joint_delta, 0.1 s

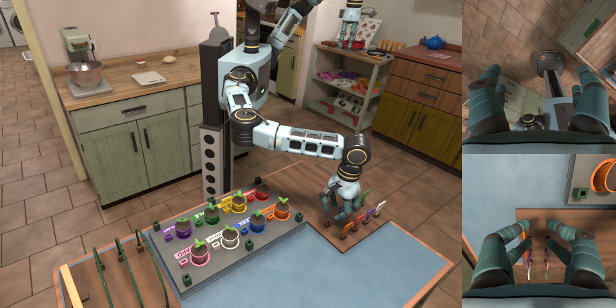R joints 82 69 -80 72 -93 92 38, 499 -493 130, -2 0 -100, -82 57 2, 24, tips 19 -20 131, 19 20 131, -19 20 131, -19 -20 131. L joints 158 30 -127 81 -37 105 -51, 415 186 464, 0 0 -100, 0 -100 0, 112, tips 19 66 131, 19 -66 131, -19 -66 131, -19 66 131. Torso joints 691. Base. Camera 422 -1180 753, -30 77 -57, 93 37 1

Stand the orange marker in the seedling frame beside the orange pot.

R489395495359480467464500t500500500i500500500m500500500r500500500 L501500500501501501501500
